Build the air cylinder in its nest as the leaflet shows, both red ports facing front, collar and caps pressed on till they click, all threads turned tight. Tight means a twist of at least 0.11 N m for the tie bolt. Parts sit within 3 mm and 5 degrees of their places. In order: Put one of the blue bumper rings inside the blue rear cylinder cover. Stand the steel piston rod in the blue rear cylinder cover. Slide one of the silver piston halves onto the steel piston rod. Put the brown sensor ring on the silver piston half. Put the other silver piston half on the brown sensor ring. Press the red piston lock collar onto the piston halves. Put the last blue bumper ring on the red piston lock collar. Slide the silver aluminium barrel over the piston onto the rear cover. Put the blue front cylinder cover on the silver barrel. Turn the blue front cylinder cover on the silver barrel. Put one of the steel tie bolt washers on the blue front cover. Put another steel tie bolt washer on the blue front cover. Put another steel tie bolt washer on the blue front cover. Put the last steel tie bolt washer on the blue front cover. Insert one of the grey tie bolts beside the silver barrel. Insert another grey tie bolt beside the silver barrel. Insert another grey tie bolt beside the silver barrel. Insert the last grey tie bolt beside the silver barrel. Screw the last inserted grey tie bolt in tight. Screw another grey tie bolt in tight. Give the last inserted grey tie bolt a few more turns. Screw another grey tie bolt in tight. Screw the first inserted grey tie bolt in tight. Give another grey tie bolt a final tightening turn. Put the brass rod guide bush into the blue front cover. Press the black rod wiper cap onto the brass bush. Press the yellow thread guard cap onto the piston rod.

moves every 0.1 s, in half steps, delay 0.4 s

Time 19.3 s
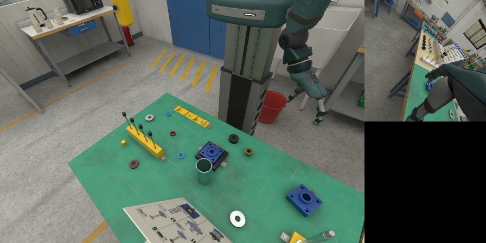C546 R595613359501600500541500409096t515488623i521606624m504606625e583473377

hold
Rm500498500
Ri498500500m500481499
Ri496500500m500456485
Ri495500500m501444462
Rm502457456
Ri498500500m502480467
Rm501495486
Rm501498493
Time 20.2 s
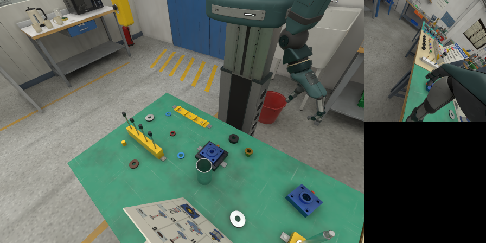C546 R595614359501600500541500409087t515488623i519605624m504574619e583473377

Rt500501500i499499500m500500495
R484506500500506500500t500511501i499489501
R470510500500510498500t500512501
R478506500500508498500t500514499i500485496
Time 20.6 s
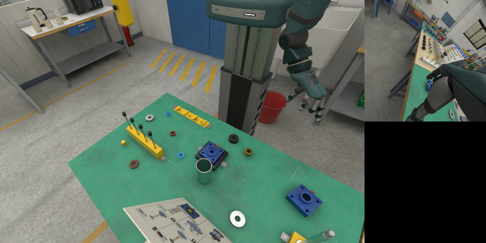C546 R595614359501600500541500409072t515488623i516605624m506544579e583473377

R492502500t500512493i500487489
Rt500513486i501486483
Rt500511484i501489486
Rt501510488i501497492
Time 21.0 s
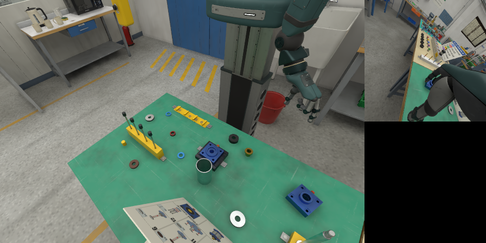C546 R592615359502600500537500407056t515498624i515595625m506544574e581474375

Ri500497498
Ri500498500
Rt500502499i500499500
R494502494500504500500t500501500i500498500
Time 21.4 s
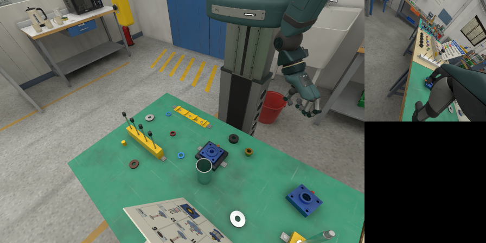C546 R591615359502600500536500407031t516514610i516577608m506544574e580475375

R480508480500510498500t500504499i501496499m500500499
R458518474502518498500t500501500i500499500m501500500
R430526477502528496500m500500501
R412530485500534494500m500500501
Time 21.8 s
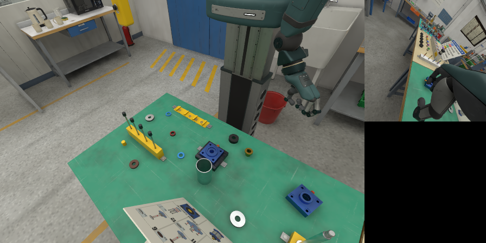C546 R591615358502600500536500407026t516519606i516575607m506544574e580475374

R404532495500536494500
R402530503500536496500t500499500
R400530507500536496500
R404530509500536496500
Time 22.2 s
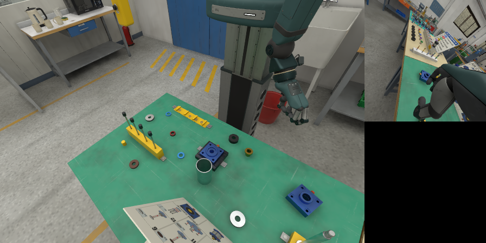C546 R583618354504600501523500403023t516521606i516574607m507544574e573478370

R404530511498536496500
R404530511498536496500
R406532511498536496500
R406532509498536496500
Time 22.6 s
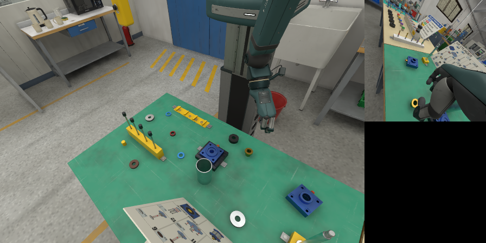C546 R563625354508600500496500400024t516520606i516574607m506544575e557487364

R404532505498536496500
R402532505498536496500
R400532505498536496500
R398532503496534496500
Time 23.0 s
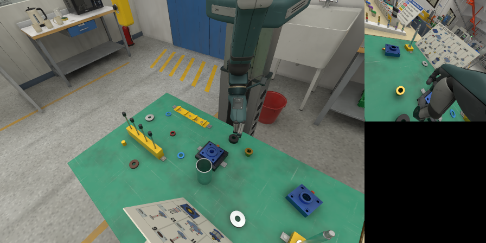C546 R542633355512599496467500406024t516520606i516574607m506544575e539495362

R396534501496534496500
R396536501496534496500
R396534503496532498500
R396534503496530498500
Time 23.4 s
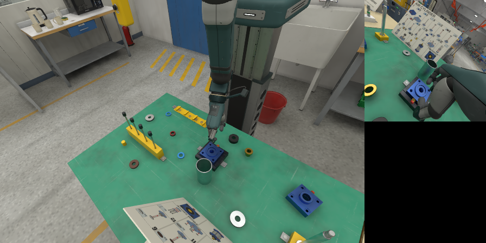C546 R521640355514599491443501418024t516520606i516574607m506544575e521502365

R400532503496528498500
R412528501496524498500
R432522503496518498500
R456514504498510500500
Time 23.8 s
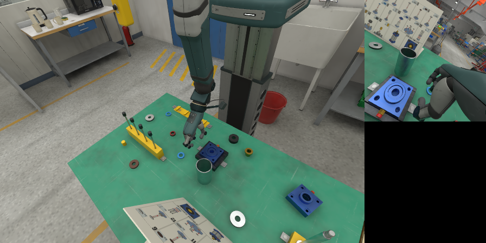C546 R500648354514598484424500435024t516520606i516574607m506544575e506509372

R480506504
hold
hold
hold
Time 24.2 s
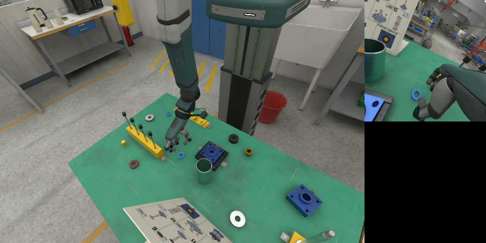C546 R484653354514597480415501447024t516520606i516574607m506544575e497515379

R504520492
R508542484498498500500
R510550484500496500500
R508542488500496500500
R504524494
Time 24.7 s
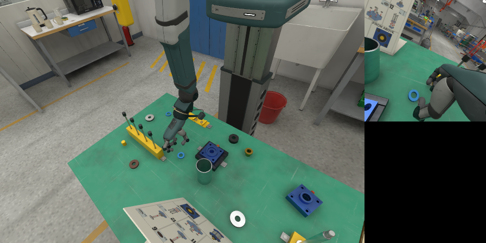C546 R482654354513597479414500448024t516520606i516574607m506544575e495515380

hold
hold
hold
Rt501504500i501495500
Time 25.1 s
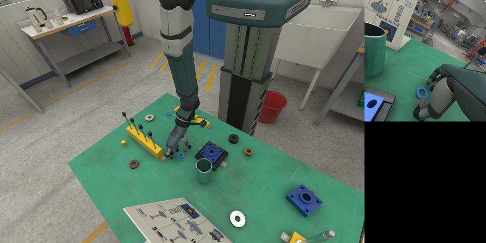C546 R484662351513597479416500447024t516520606i516574607m506544575e498525379

hold
Rt500504500
Ri500495500
Rt500502500
Rt500502500i500495500
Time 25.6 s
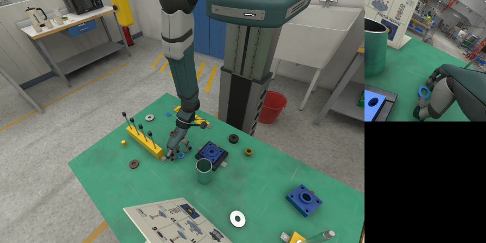C546 R484664351513597479416500446022t517521606i517572607m506544575e498526379

Rt501503500i501495500
Rt500499500i500499500m500500499
Rt500502499i500497498m500500497
R500502500t500503499i500497498
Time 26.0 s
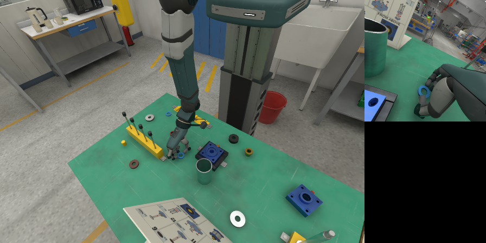C546 R484664351513597479416500446016t517524606i517567607m506544575e498526379

R500502500t500504499i501496499m500500497
Rm500500497
Rm500500497
Rm500500497
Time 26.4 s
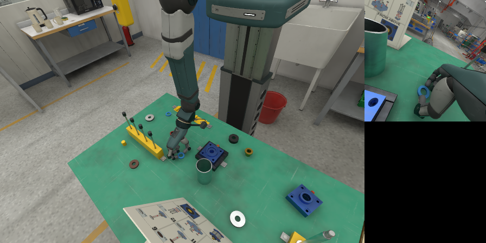C546 R484664351513597479416500446016t517524606i517566608m506544573e498526379

Rm500500497
hold
Ri500495498m500500497
hold
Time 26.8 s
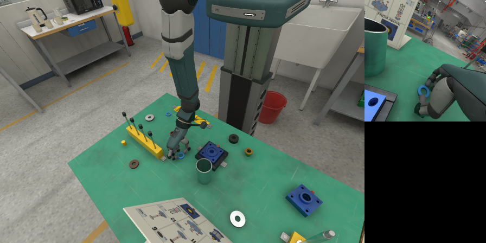C546 R484664351513597479416500446015t517525607i518567608m506544569e498526379

hold
R500494500
R500486500
R502474500500498500500
R508462498
R526446496500494500500
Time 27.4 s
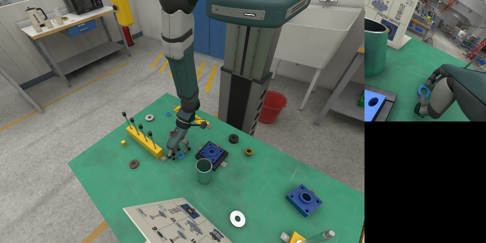C546 R484664351513597479416500446015t517525607i517567608m506544565e498526379

R550438493500488500500
R574450489500482500500
R592466487500478500500
R598478485500476500500
